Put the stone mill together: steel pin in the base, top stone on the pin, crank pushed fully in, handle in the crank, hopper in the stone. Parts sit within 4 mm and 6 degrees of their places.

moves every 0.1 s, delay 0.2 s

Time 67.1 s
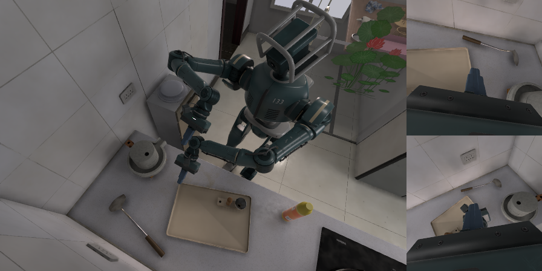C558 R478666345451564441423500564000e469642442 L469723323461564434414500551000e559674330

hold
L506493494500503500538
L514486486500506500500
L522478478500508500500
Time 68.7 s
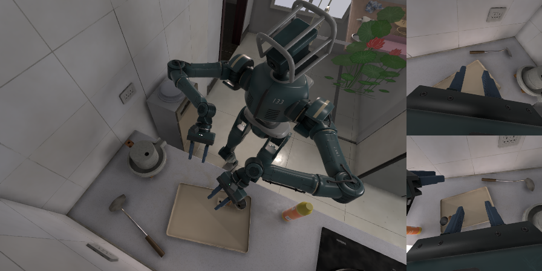C558 R493689333484564425402500520048e466657441 L512688288434564461450500586038e626656297

R519528487500482500500e501511491 L537483479500509499500
R520530487500481500500 L529488483500507500500
R519529488500481500500 L520492489500504500500
R519529488500481500500 L509496495500502500500
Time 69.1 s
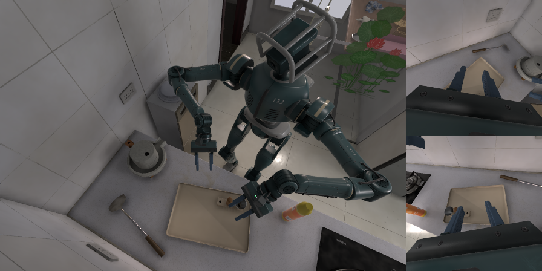C558 R502702327506564424400500492048e466663437 L529680279429564471462500592038e644657299

R519530488500481500500
R520530488499481500500
R519530489499481500500
R519530489500481500500 L500500500
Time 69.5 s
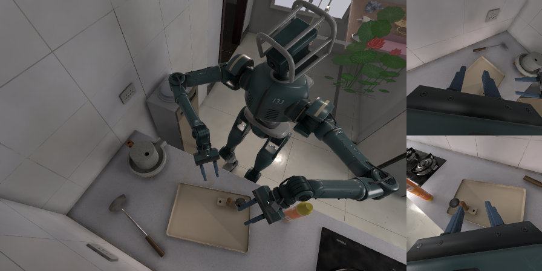C558 R510715322527564429406500465048e468670430 L533679277428564473464500593038e646658300

R519529488500481500500
R519530489500481501500
R519531489499481501500
R520531488499483500500
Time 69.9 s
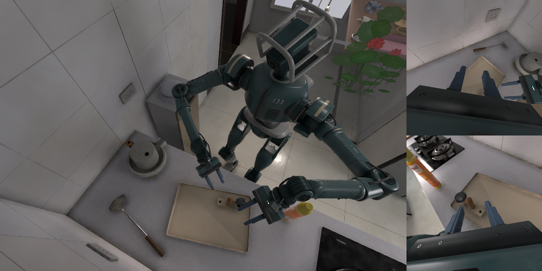C558 R519728317546564439420501440048e474683422 L533679277428564473464500593038e646658300

R520531487499486500500
R516525488499492501500
R511518491500497501500
R505509496
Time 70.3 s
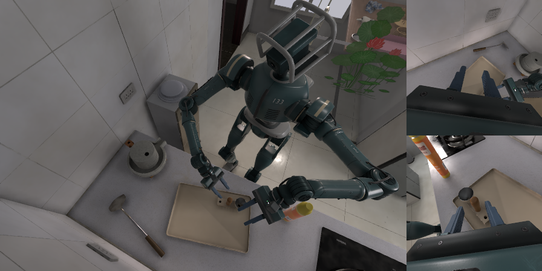C558 R527741312559564451436500423048e483694412 L533679277428564473464500593038e646658300

R501503499
hold
hold
hold
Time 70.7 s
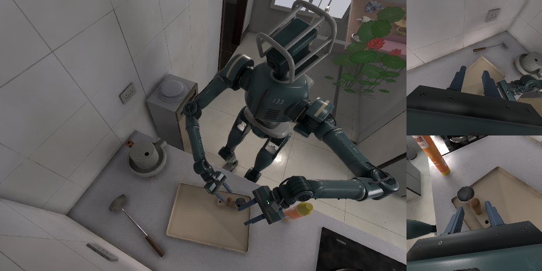C558 R529745311559565452437500423048e485695410 L533679277428564473464500593038e646658300

R500500500
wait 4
L499501500
R499500501
hold
hold
hold
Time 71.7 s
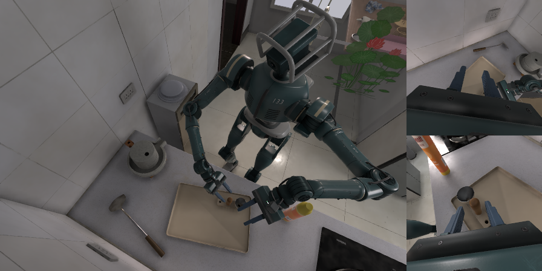C558 R529745311559565452437500423048e485695411 L533679277428564473464500593038e646658300

R504507496
R507514493500500499500
R510517492
R510517492
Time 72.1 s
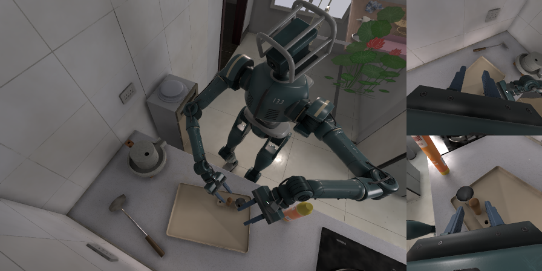C558 R531748309560564452437500423048e487697409 L533679277428564473464500593038e646658300

R509515492
R507512494
R504506497
hold
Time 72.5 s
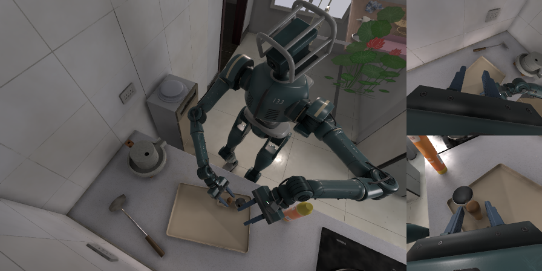C558 R535754306560564452437501422048e492700406 L533679277428564473464500593038e646658300

R500500500
R500500500500500500460
R500500500500500500460
R500500500500500500460
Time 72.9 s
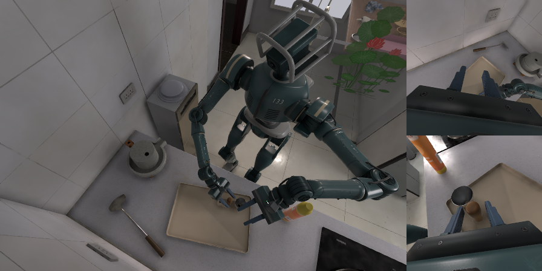C558 R535754306560564452437501423042e493700405 L533679277428564473464500593038e646658300

R500500500500500500467
hold
hold
hold
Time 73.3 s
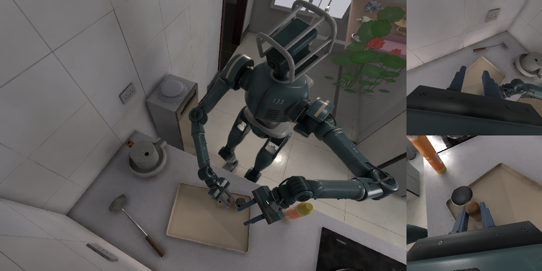C558 R535754306560564452437501423026e493700405 L533679277428564473464500593038e646658300

hold
R500489500
R499477500500501500500
R495468502500502500500
R489465506500504500500
R476466512500510500500
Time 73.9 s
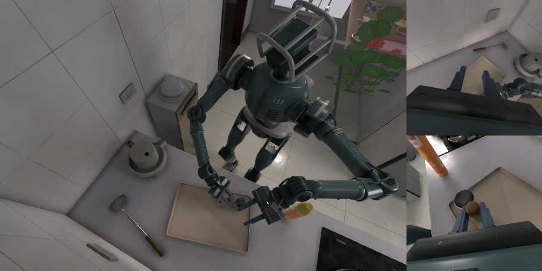C558 R534746306559564451436500424026e489696406 L533679277428564473464500593038e646658300

R464471518500514500500e468473531
R457474522500517499500
R455475523500517499500
R455478523501517500500
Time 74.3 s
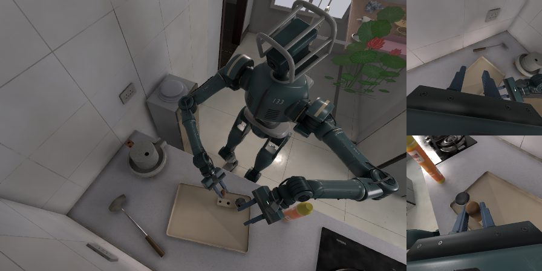C558 R520733313548564440422500437026e476685418 L533679277428564473464500593038e646658300

R453481523501517500500
R452484524500518499500
R452486525500518499500
R452486525500517500500
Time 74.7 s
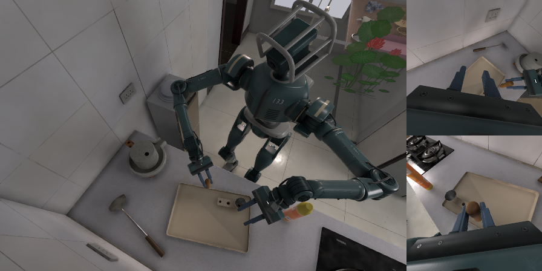C558 R500724323532564430409501460026e468675434 L533679277428564473464500593038e646658300

R451487525501517500500e494482534
R450488525501518500500 Le499498500
R450489526500518500500
R450490526500518500500
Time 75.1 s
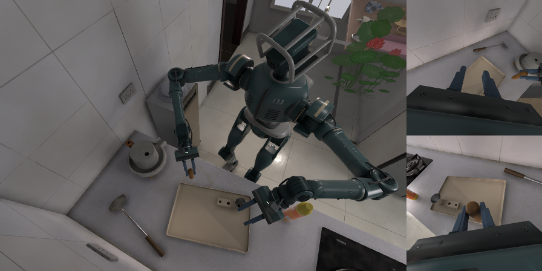C558 R478719334512564424401501485026e465668449 L533679277428564473464500593038e646658300

R451491526500518500500 L500501500500500499500
R450490526500518500500 L500500500
R450490527500518500500
R449491527500518500500
